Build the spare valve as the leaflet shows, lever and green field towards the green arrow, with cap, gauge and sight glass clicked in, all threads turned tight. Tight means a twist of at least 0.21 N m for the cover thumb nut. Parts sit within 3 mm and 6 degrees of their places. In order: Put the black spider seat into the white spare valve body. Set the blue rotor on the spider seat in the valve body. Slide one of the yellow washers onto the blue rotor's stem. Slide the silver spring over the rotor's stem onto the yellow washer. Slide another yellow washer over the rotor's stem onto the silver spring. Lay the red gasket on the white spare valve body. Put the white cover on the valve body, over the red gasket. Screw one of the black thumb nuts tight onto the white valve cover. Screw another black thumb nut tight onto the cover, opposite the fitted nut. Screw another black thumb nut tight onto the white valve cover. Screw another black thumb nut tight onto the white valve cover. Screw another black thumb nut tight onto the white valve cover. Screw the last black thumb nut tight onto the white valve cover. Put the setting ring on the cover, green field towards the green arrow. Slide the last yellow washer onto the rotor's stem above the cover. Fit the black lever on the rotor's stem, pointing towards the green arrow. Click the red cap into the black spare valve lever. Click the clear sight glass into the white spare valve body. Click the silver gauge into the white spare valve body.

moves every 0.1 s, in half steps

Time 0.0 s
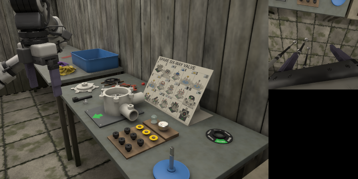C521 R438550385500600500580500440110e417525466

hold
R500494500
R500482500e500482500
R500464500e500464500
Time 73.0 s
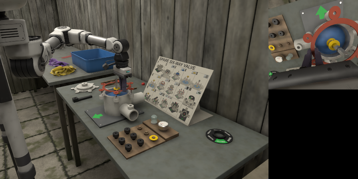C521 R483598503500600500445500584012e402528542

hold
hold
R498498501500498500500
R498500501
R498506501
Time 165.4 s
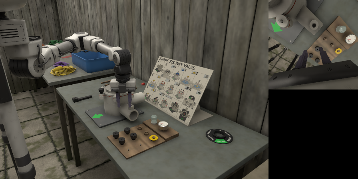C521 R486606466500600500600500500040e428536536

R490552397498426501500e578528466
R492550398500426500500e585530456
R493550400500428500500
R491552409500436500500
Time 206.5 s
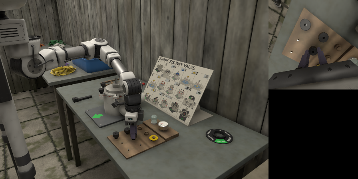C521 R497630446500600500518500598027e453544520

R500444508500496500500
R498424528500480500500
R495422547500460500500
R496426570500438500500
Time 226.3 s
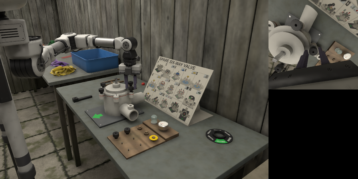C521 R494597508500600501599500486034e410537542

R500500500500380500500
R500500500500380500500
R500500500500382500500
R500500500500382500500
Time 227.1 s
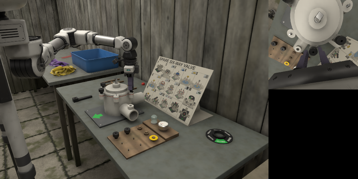C521 R493597508499600500513500599034e410531541

R500500500500382500500
R500500500500380500500
R500500500500380500500e501482496
R500500500502382499500
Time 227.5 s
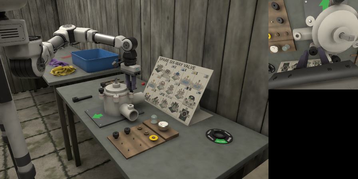C521 R493597508499600500428499569034e410527540

R500500500502382499500
R500498500500382500500
R500500500500380500500e499482496
R500500500500380500500
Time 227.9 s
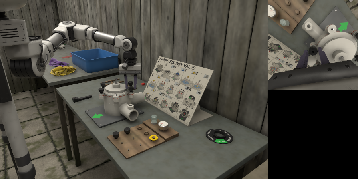C521 R494597508500600500400500493034e410522539

R499500498500382500482
R500500500502382499500
R500500500502388499500
R500500500500426500500
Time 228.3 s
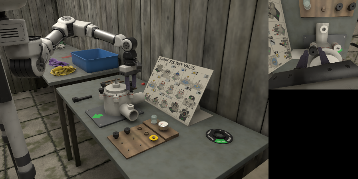C521 R493597508500600501435500424029e411516537

hold
hold
hold
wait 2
R500500500500546500500
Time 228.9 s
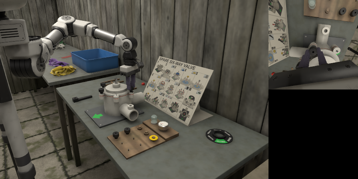C521 R493597508500600501437500422025e411516536

R500500500500592500500
R500500500500618500500e495534512
R500500500498618501500
R500498500498618501500
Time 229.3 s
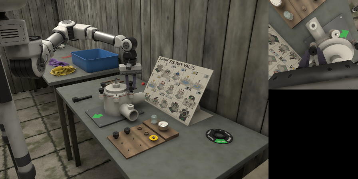C521 R494597508500600501400500491025e410521538

R500498500498618501500
R500498500500620500500
R500498500500620500500
R500498500500620500500
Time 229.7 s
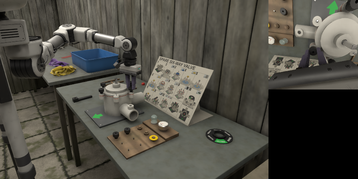C521 R494597508500600501427500568025e410526540

R500498500500618500500
R500498500501618502500
R498498501501620502500
R498498501500620500500
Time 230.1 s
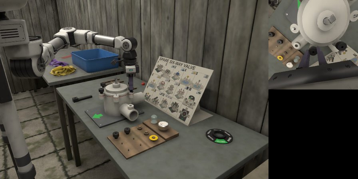C521 R494597508500600500501500600025e410530541

R498498501500620500500
R498498501501618502500
R500498500501618502500
R500498500500618500500
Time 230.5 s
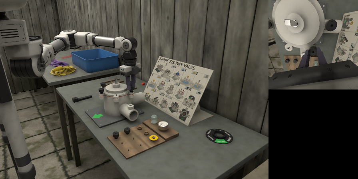C521 R494597508500600500575500566025e410533541

R498498501500620500500
R498498501500620500500
R498498501501620502500
R500498500501618502500
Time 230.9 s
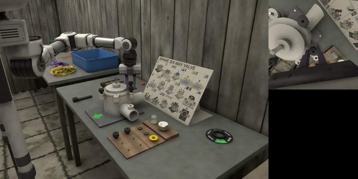C521 R494597508500600500600500499025e410536542

R500498500500618500500
R500498500500620500500
R498498501501620502500
R500498500501620502500
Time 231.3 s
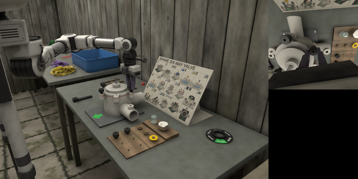C521 R494597508500600500558500419025e410538542

R500498500501618502510
R500498500501618502509
R500498500500604500500
R500498500500528500500e504506499
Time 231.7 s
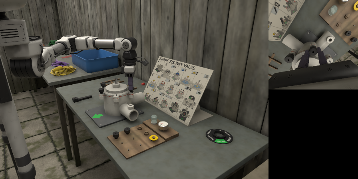C521 R494597508500600500493500400027e410540542

R500498500501442502500
R500500500501392502500
R500500500500382500500
R498500501500380500500e496496501
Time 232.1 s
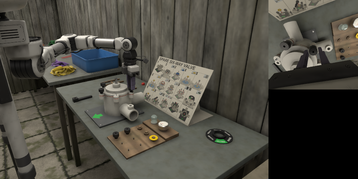C521 R494597508500600500556500417034e410539542

R498500501500380500500
R500500500500380500500
R500500500502382499500
R500500500500382500500
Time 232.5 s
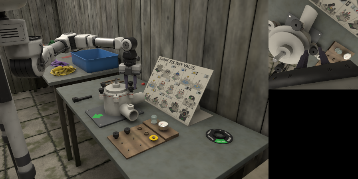C521 R493597508500600501599500486034e410537542

R500500500500382500500
R500500500500380500500
R500500500500380500500
R500500500500380500500e501490498
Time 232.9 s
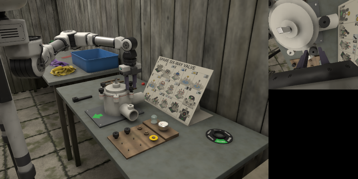C521 R493597508500600500576500565034e410534541

R500500500500382500500
R499500498500382500500
R500500500502382499500
R500500500502380499500e499486498
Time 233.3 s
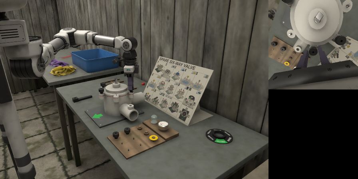C521 R493597508499600500514500599034e410531541

R500500500500380500500
R500500500500382500500
R500500500500382500500
R502500499502382499500
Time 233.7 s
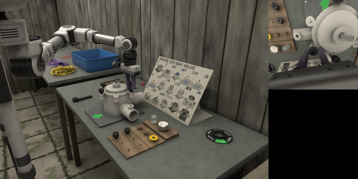C521 R493597508499600500436499577034e410527540

R500500500502380499500
R500498500500380500500
R498500501499382498500e499484496
R500500500500382500500
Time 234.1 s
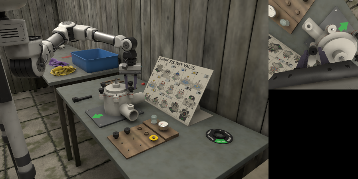C521 R493597508500600500400500493034e410523539

R500500500500380500482
R500500500500380500500
R500500500502390499500
R500500500500428500500
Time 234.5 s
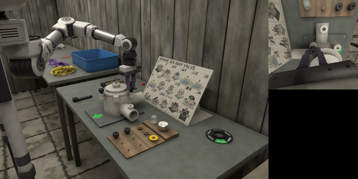C521 R493597508500600501434500425025e411517537

R500500500500470500500
hold
hold
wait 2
R500500500500546500500
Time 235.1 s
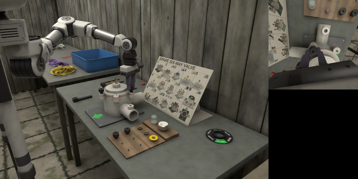C521 R493597508500600500439500421025e411516537

R500500500500592500500
R500500500500618500500e497534511
R500500500500618500500
R500500500500618500500
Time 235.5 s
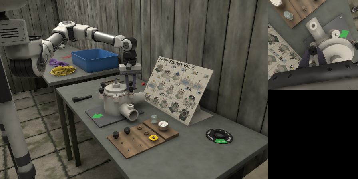C521 R494597508500600500400500491025e410522539

R499498498500618500500
R499498498500620500500
R499498498500620500500
R499498498500620500500
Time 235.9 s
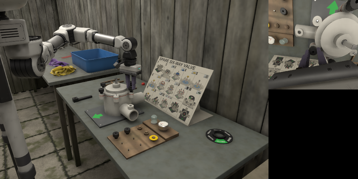C521 R494597508500600501426500568025e410526540

R498498501501618502500
R498498501501618502500
R498498501501620502500
R498498501501620502500
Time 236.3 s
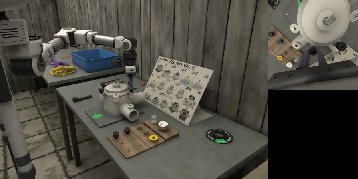C521 R494597508500600500501500600025e410530541

R498498501501618502500
R498498501501618502500
R498498501500622500500
R500498500500624500500e502520501
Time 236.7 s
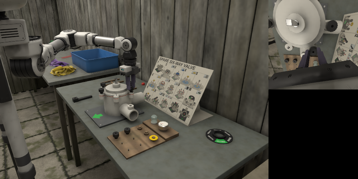C521 R493597508500600500573500568027e410533541

R500498500500624500500
R500498500500624500500
R500498500500624500500
R499500498500622500500
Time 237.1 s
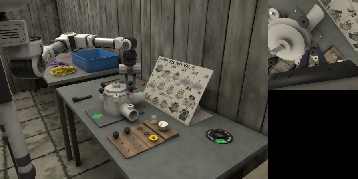C521 R494597509500600500600500491027e410537542

R499500498500622500500
R499500498501622502500
R498500501501614502500
R500500500500576500500
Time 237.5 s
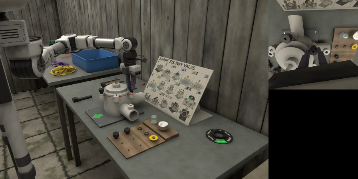C521 R494597508500600500564500423027e410538542

R500500500500534500500
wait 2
R498500501500504500510
R498500501500502500508
hold
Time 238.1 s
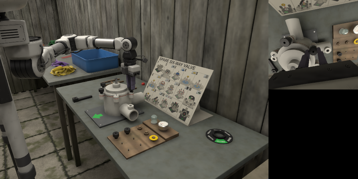C521 R494597508500600500559500419026e410539542

hold
R500500500500502500500
hold
hold
hold
